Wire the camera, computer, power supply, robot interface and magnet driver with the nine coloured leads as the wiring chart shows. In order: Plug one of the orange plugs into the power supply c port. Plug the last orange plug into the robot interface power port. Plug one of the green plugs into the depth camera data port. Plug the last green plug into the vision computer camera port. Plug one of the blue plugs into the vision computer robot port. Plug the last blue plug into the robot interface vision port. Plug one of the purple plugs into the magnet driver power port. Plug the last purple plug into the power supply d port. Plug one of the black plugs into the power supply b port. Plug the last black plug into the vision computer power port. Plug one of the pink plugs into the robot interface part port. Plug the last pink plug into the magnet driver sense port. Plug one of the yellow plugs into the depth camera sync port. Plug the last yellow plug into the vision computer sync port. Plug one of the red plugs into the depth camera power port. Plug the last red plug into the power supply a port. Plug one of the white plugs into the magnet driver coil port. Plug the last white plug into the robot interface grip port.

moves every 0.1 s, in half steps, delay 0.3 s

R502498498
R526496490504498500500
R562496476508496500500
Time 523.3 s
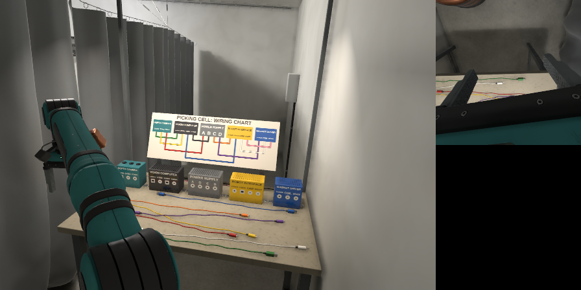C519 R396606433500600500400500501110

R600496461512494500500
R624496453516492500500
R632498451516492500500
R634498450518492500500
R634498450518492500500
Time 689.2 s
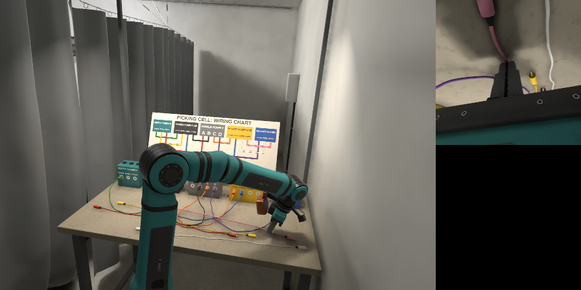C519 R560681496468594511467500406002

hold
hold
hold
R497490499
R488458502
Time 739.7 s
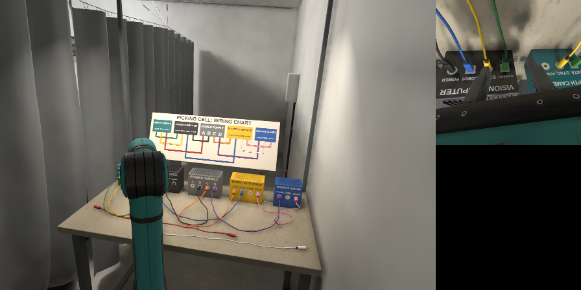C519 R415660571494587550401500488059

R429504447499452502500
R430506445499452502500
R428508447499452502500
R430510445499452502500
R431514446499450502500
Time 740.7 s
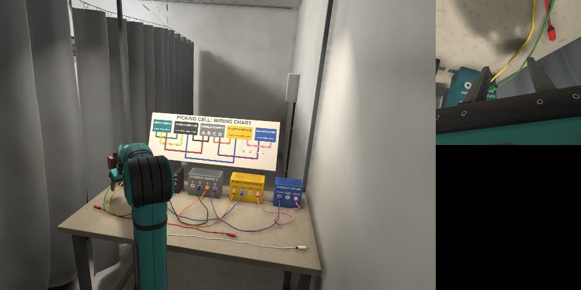C519 R386662550464587535431500428059

R443534453498454501500
R461524464499468503500
R479514479499482503500
hold
R499498496500498500500
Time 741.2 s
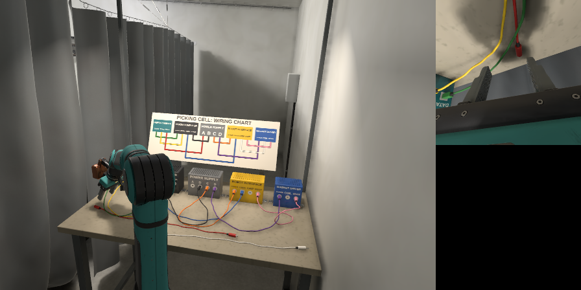C519 R372668539455587521459501409059

hold
hold
hold
R487522500500510500467
R474544505500520500500
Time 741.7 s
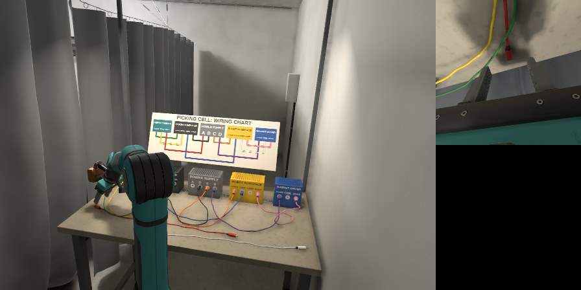C519 R370670537453587517466500406059

R469558507500522500500
R471554508500518500500
R478544505
R485532505
R493518504
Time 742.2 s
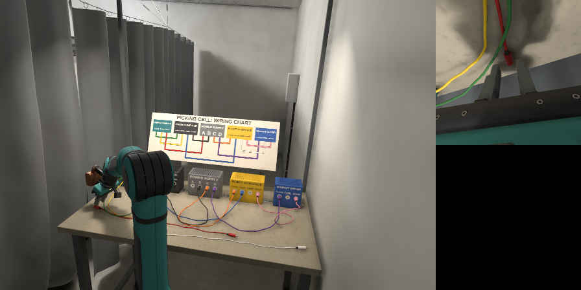C519 R366677538455587521458500409026

hold
hold
R501498497500500500474
hold
hold
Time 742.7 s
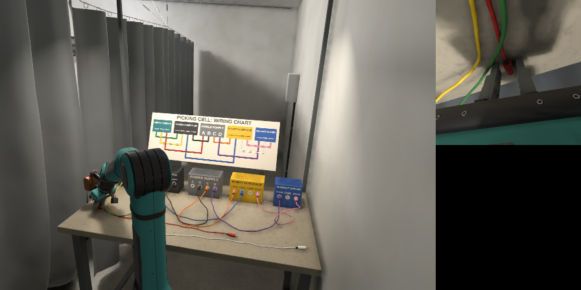C519 R363683539456587523455500411026

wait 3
R503474501501508502500
R505450504501518502500
R511430512501530502500
R516426521500540500500
R524430532500546500500
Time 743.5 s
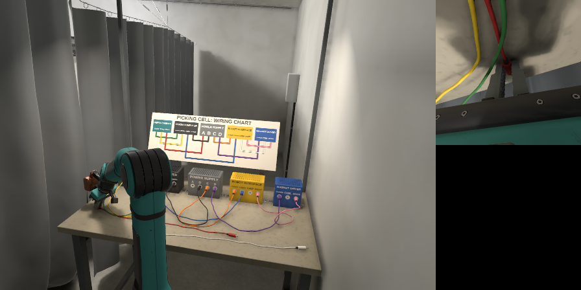C519 R363682539456587523454500411012

R530438540500550500500
R537446549502550499500
R541456555501550499500
R543466559501550499500
R547476563501550498500
